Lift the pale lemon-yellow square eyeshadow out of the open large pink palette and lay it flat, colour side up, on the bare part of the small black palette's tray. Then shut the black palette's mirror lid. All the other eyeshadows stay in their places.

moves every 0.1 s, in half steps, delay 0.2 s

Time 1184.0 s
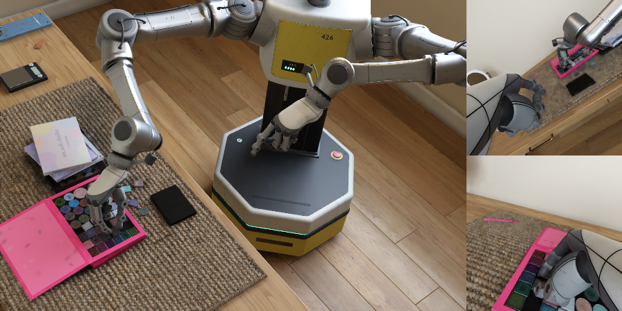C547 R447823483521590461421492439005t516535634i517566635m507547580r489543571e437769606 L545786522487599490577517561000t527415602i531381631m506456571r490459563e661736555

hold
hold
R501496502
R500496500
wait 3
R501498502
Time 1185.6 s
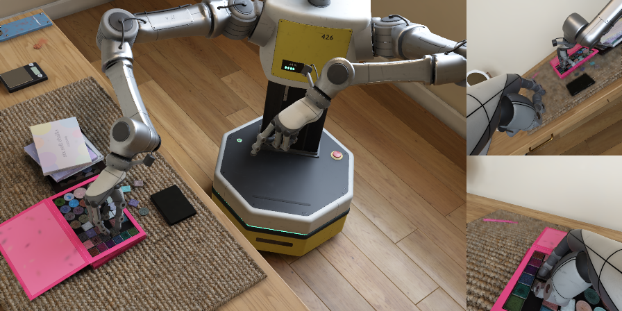C547 R446823482521590461421492439005t516535634i517566635m507547580r489543571e438768606 L545786522487599490577517561000t527415602i531381631m506456571r490459563e661736555

R500496500
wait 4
R500498500
hold
hold
hold
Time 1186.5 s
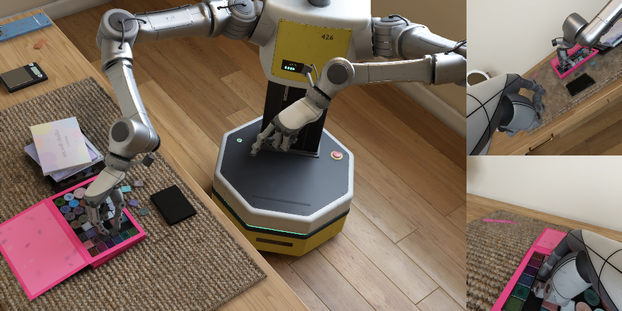C547 R446823482521590461421492439005t516535634i517566635m507547580r489543571e438768605 L546786522487599490577517561000t527415602i531381631m506456571r490459563e661736555

hold
hold
R500496500
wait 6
R500498500
hold
hold
hold
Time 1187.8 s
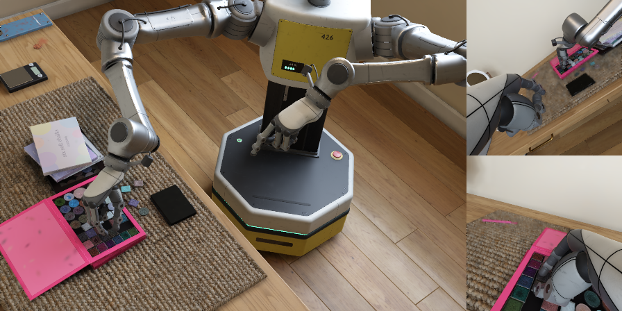C547 R445823482521590461421492439005t516535634i517566635m507547580r489543571e438768605 L545786522487599490577517561000t527415602i531381631m506456571r490459563e661736555

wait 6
R503496501
R503494501
R503490503
R503488503
R503488501
hold
R501496502
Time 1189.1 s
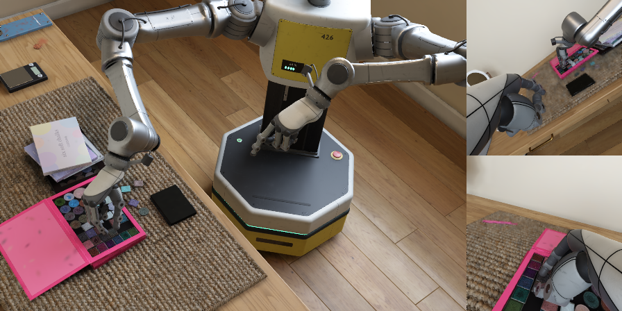C547 R445822482521590461421492439005t516535634i517566635m507547580r489543571e438767605 L546786522487599490577517561000t527415602i531381631m506456571r490459563e661736555

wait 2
R501496508504500494500
R502494514510502487500
R502492521514504481500
R504494524517504478500
R503494523516504481500
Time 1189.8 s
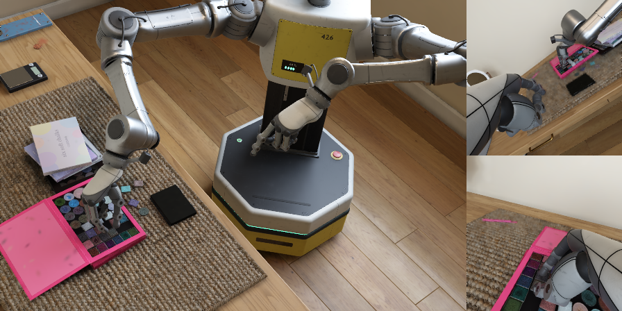C547 R445821483526590465420500440005t516535634i517566635m507547580r489543571e438765606 L545786522487599490577517561000t527415602i531381631m506456571r490459563e661736555

R503494518513502484500
R503494514509502490500
R504496509506502493500
R502496506503500497500
hold
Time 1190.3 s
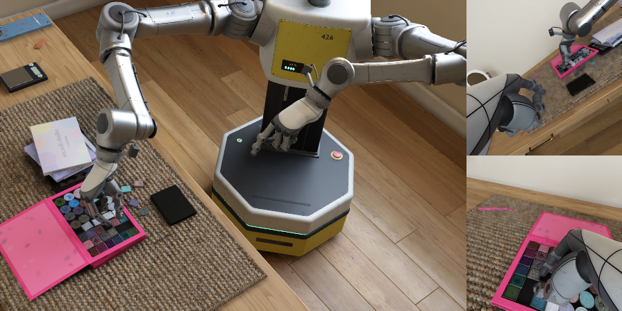C547 R446820488539588474420518443005t516535634i517566635m507547580r489543571e438763607 L545786522487599490577517561000t527415602i531381631m506456571r490459563e661736555

hold
hold
R504502505
R502506506
R500506506
R500504506
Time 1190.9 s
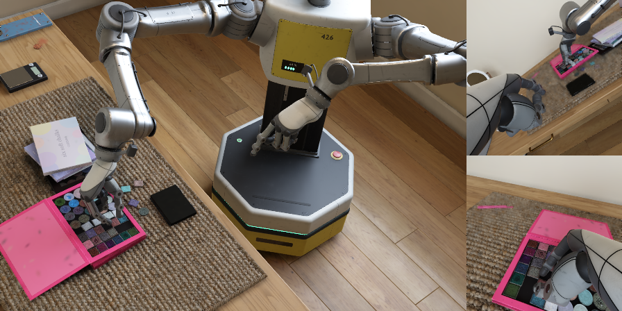C547 R447821489540588475420520443005t516535634i517566635m507547580r489543571e438763607 L546786522487599490577517561000t527415602i531381631m506456571r490459563e661736555

R502504506
hold
hold
hold
R503498503
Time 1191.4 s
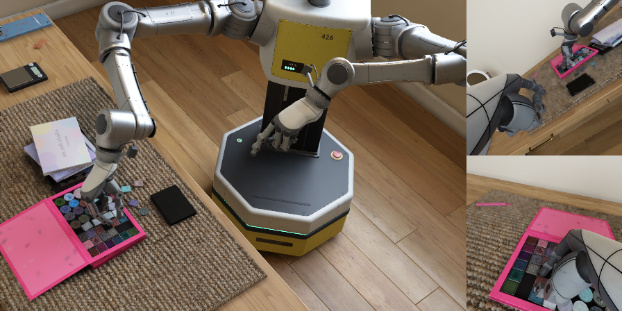C547 R446823490540588474420520443005t516535634i517566635m507547580r489543571e437764607 L545786522487599490577517561000t527415602i531381631m506456571r490459563e661736555

R503500503
R501500502
R501500502
hold
hold
R503496501
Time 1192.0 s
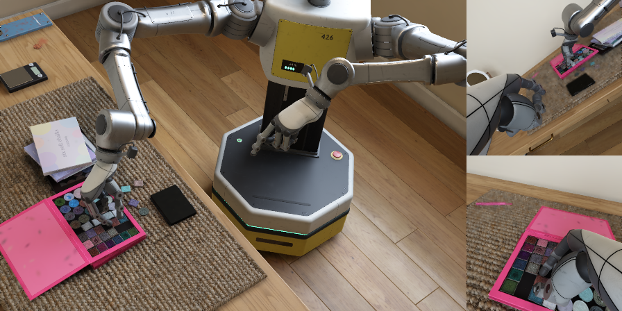C547 R446823490540588475420520443005t516535634i517566635m507547580r489543571e437764608 L545786522487599490577517561000t527415602i531381631m506456571r490459563e661736555

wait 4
R503498503
hold
R503496503
R503496503
hold
hold
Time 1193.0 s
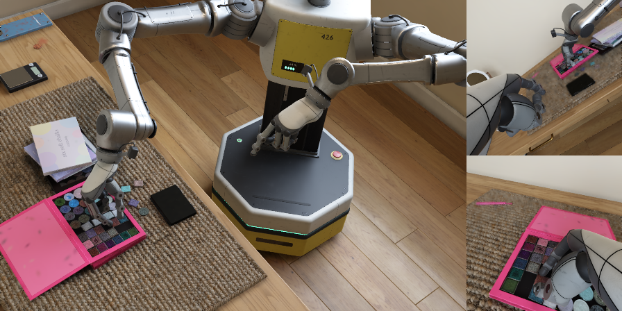C547 R447823490540588474420520443005t516535634i517566635m507547580r489543571e437764608 L545786522487599490577517561000t527415602i531381631m506456571r490459563e661736555

hold
R503498503
hold
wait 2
R503496503
hold
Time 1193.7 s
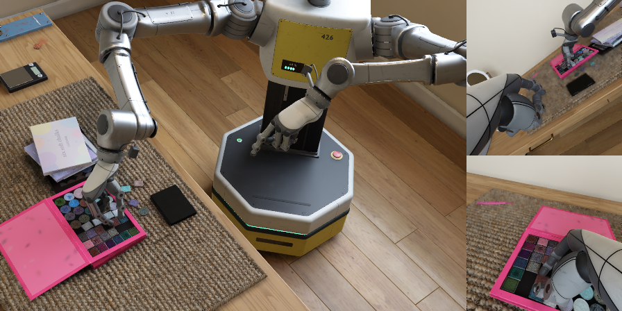C547 R447823490540588475420520443005t516535634i517566635m507547580r489543571e437764608 L545786522487599490577517561000t527415602i531381631m506456571r490459563e661736555

hold
hold
R503498503
hold
hold
hold
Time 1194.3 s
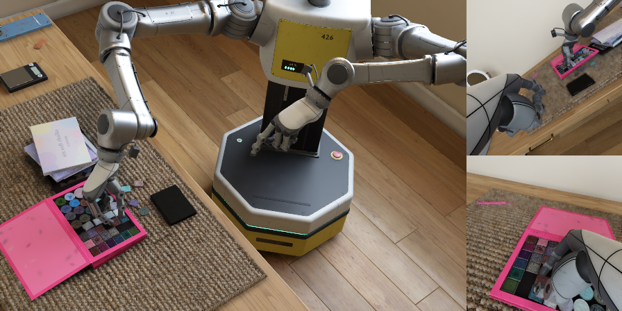C547 R447823491540588474420520443005t516535634i517566635m507547580r489543571e437764608 L545786522487599490577517561000t527415602i531381631m506456571r490459563e661736555

hold
R501494502
R501490502
R496486502
R477490501e504494494
R455496501
R451498501
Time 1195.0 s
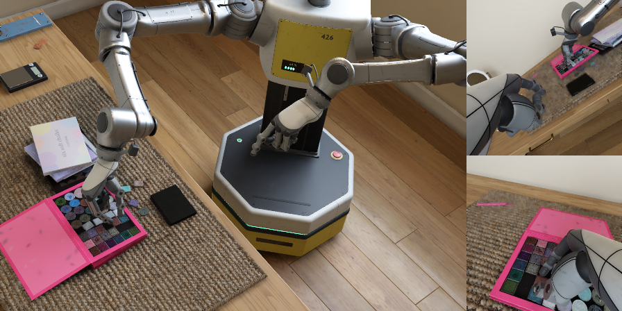C547 R445822491540588475420520443005t516535634i517566635m507547580r489543571e437763608 L546786522487599490577517561000t527415602i531381631m506456571r490459563e661736555

R458500502
R477500503
R494500502
R503498501
hold
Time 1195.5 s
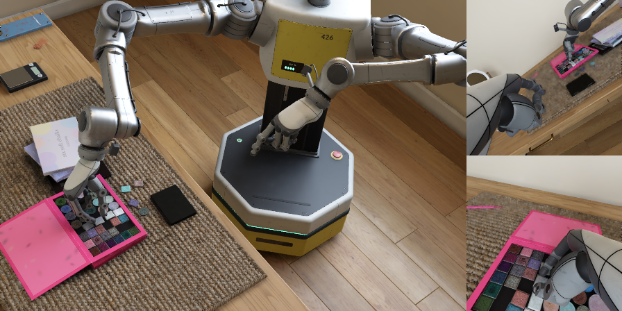C547 R436822491540588475420520443005t516535634i517566635m507547580r489543571e437764609 L546786522487599490577517561000t527415602i531381631m506456571r490459563e661736555

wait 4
R503498501
hold
R503500503
hold
hold
hold
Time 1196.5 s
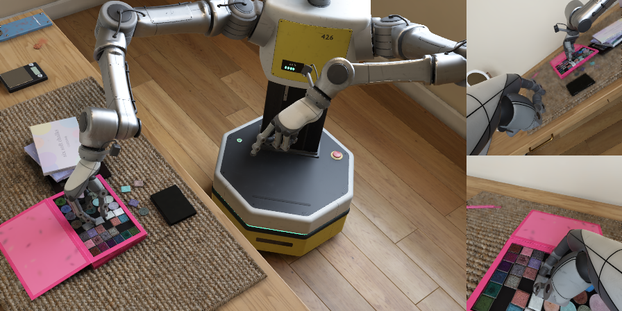C547 R436823491540588475420520443005t516535634i517566635m507547580r489543571e437764609 L545786522487599490577517561000t527415602i531381631m506456571r490459563e661736555

hold
R503498501
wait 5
R501498502
hold
hold
hold
hold
R503496503
hold
hold
hold
R503498503
hold
hold
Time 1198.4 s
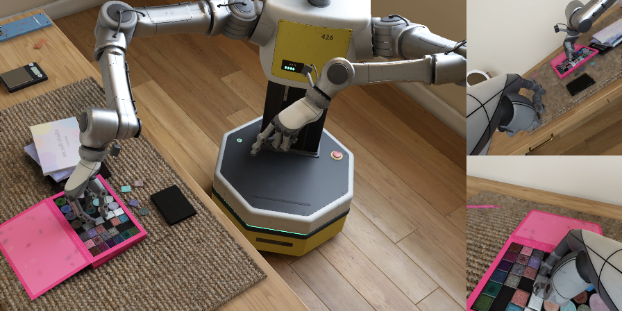C547 R436823491540588474420520443005t516535634i517566635m507547580r489543571e436764609 L545786522487599490577517561000t527415602i531381631m506456571r490459563e661736555

R503496503
hold
hold
R503498503
hold
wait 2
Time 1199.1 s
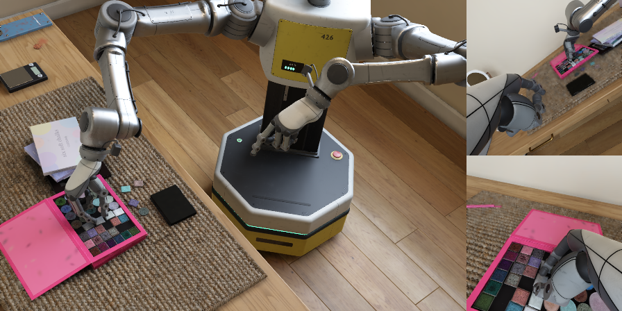C547 R437823491540588474420520443005t516535634i517566635m507547580r489543571e436764609 L545786522487599490577517561000t527415602i531381631m506456571r490459563e661736555

R505496502
hold
hold
hold
R503498503
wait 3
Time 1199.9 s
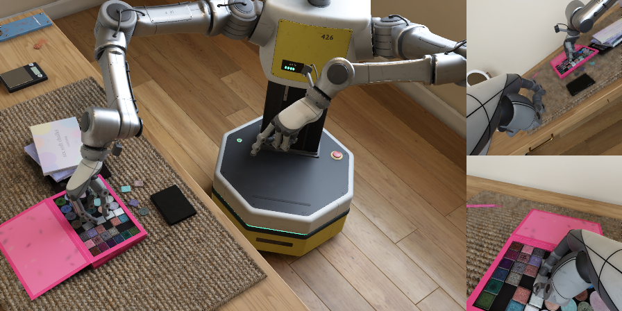C547 R437823491540588474420520443005t516535634i517566635m507547580r489543571e436764609 L546786522487599490577517561000t527415602i531381631m506456571r490459563e661736555

hold
R500496500
R500492500
R500488500
R487490490
R472494479
R469498476
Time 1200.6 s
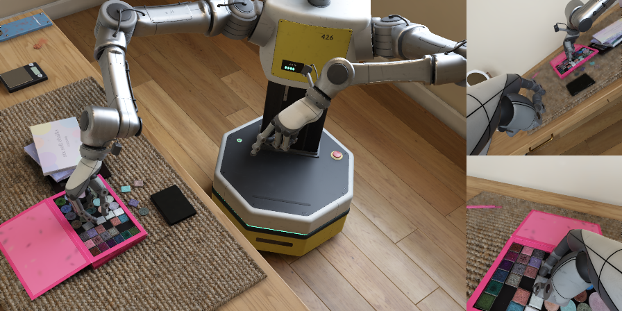C547 R436822490540588474420520443005t516535634i517566635m507547580r489543571e437764608 L546786522487599489577517561000t527415602i531381631m506456571r490459563e661736555

R475500482
R485500491
hold
hold
R503498503
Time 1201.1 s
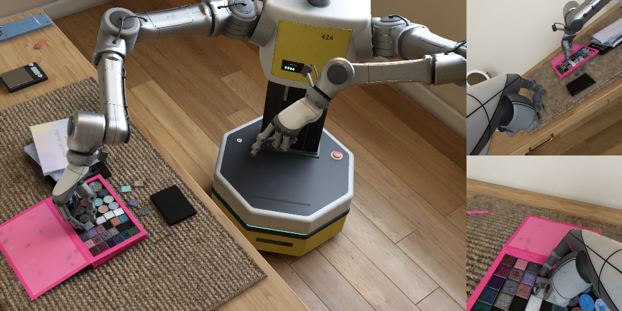C547 R430822486540588475420520443005t516535634i517566635m507547580r489543571e439766604 L545786522487599490577517561000t527415602i531381631m506456571r490459563e661736555

hold
hold
hold
R503500503
hold
R503500503
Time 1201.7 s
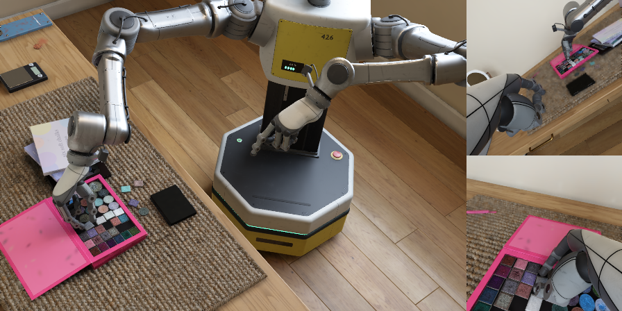C547 R430823486540588475420520443005t516535634i517566635m507547580r489543571e439766604 L546786522487599490577517561000t527415602i531381631m506456571r490459563e661736555

R503500503
hold
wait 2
R503496503
hold
hold
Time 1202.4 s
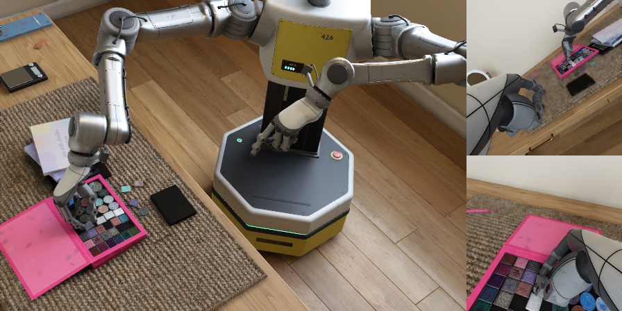C547 R431823486540588474420520443005t516535634i517566635m507547580r489543571e439766604 L545786522487599490577517561000t527415602i531381631m506456571r490459563e661736555

hold
R503498503
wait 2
R503496503
hold
R503496503
hold
R503498503
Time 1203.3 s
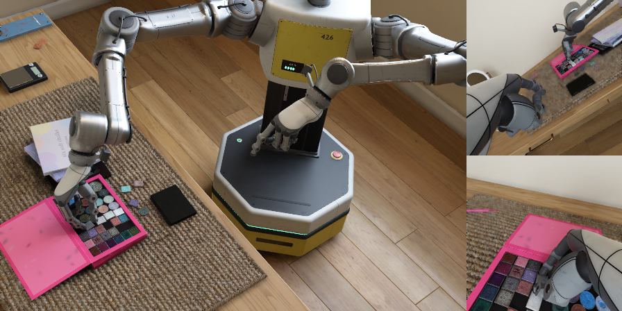C547 R431823487540588474420520443005t516535634i517566635m507547580r489543571e438766605 L545786522487599490577517561000t527415602i531381631m506456571r490459563e661736555

hold
R503498503
hold
R503496503
R503496503
hold
R503498503
hold
R503496503
R503496503
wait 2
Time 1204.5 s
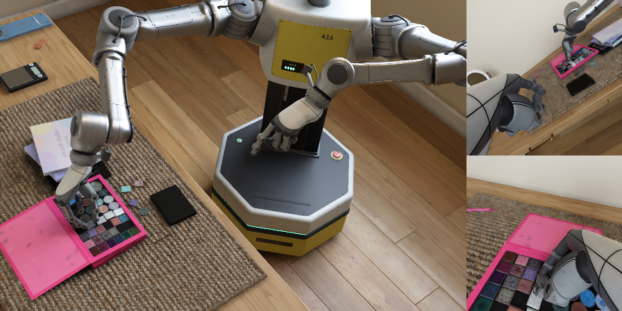C547 R432823487540588474420520443005t516535634i517566635m507547580r489543571e438766605 L545786522487599490577517561000t527415602i531381631m506456571r490459563e661736555

R503498503
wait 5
R501496502
R501492502
R503490501
R503488501
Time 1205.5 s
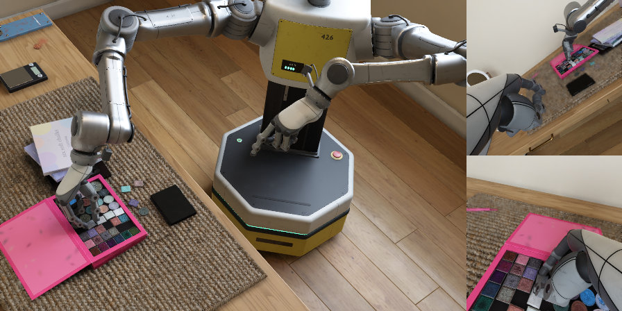C547 R432823487540588475420520443005t516535634i517566635m507547580r489543571e438766605 L545786522487599490577517561000t527415602i531381631m506456571r490459563e661736555

R501490502
R501492502
hold
hold
hold
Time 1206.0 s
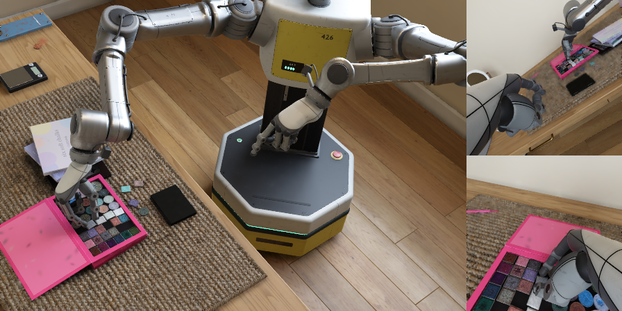C547 R432822487540588474420520443005t516535634i517566635m507547580r489543571e438765605 L545786522487599490577517561000t527415602i531381631m506456571r490459563e661736555

R506496504499510503500
R510494504498518505500e504490494
R515494505499526507500
R517492504497532510500
R517494504496534512500
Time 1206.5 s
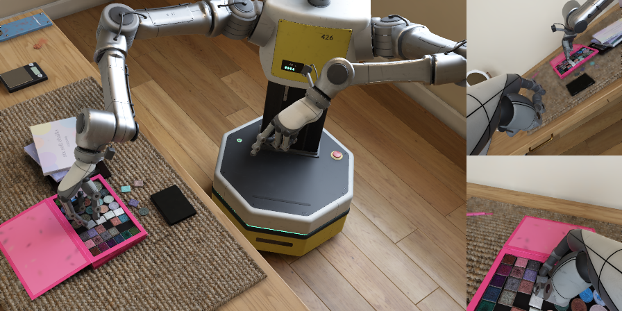C547 R433821488534589469413517453005t516535634i517566635m507547580r489543571e438763606 L546786522487599490577517561000t527415602i531381631m506456571r490459563e661736555

R517494504496534512500
R517494504496534510500
R519496505497536510500
R521498504497536510500
R521496504498536512500
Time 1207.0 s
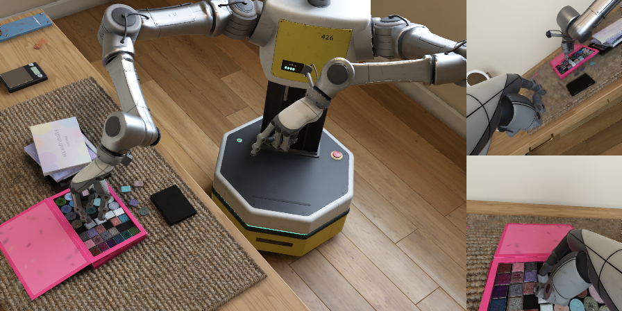C547 R436820488513590458402506483005t516535634i517566635m507547580r489543571e441763602 L545786522487599490577517561000t527415602i531381631m506456571r490459563e661736555

R521496504501536508500e533496454
R519498503502536506500
R519498503502536506500
R521500504502536506500
R521500504503536503500
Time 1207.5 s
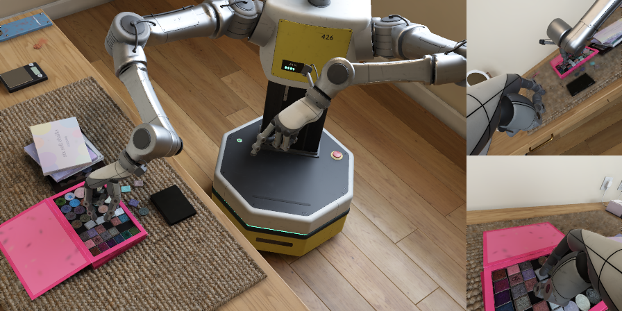C547 R440820489492590457401499516005t516535634i517566635m507547580r489543571e448763593 L546786522487599490577517561000t527415602i531381631m506456571r490459563e661736555

R521500504503536503500
R521500504504538505500
R520500502504538505500
R518502501504536505500
R516502502502534506500e556516451
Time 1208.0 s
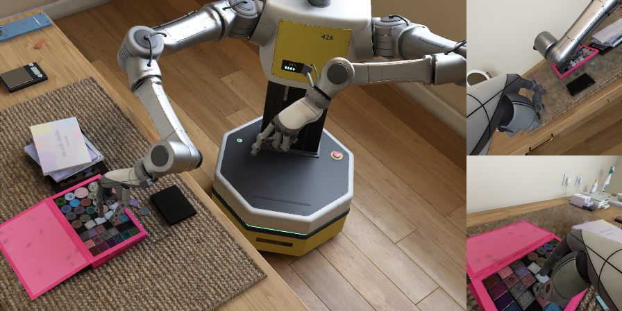C547 R444820490475590464413495548005t516535634i517566635m507547580r489543571e458765581 L546786522487599489577517561000t527415602i531381631m506456571r490459563e661736555

R517500504502530504500e550512460
R515500505501524502500e542514465
R512504504501516502500
R510508504501510502500
R506506504
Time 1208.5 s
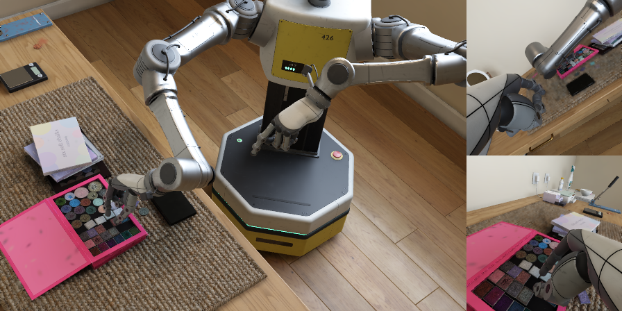C547 R447821490465590473427492568005t516535634i517566635m507547580r489543571e468768573 L546786522487599489577517561000t527415602i531381631m506456571r490459563e661736555

R503502503500502500500
R501498502
hold
hold
R499500503
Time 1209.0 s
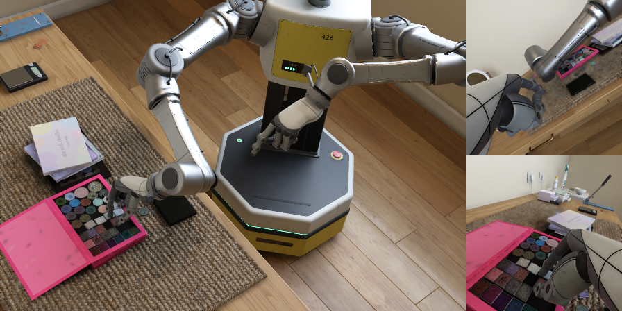C547 R447822490464590474429492570005t516535634i517566635m507547580r489543571e469769572 L546786522487599490577517561000t527415602i531381631m506456571r490459563e661736555

hold
R499500503
R499500503
R499500503
R500500504
hold
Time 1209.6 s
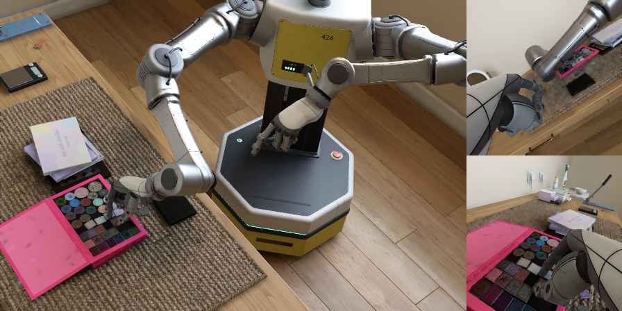C547 R447823491464590474429492570005t516535634i517566635m507547580r489543571e469769572 L546786522487599490577517561000t527415602i531381631m506456571r490459563e661736555

hold
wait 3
R500498504
hold
hold
hold
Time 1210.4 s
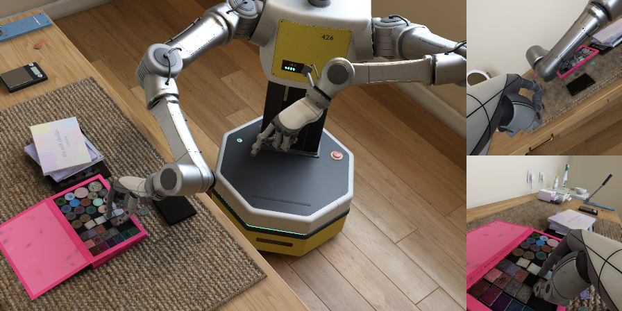C547 R446823491464590474429492570005t516535634i517566635m507547580r489543571e468769573 L546786522487599490577517561000t527415602i531381631m506456571r490459563e661736555

hold
hold
hold
R500498504
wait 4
R502496504
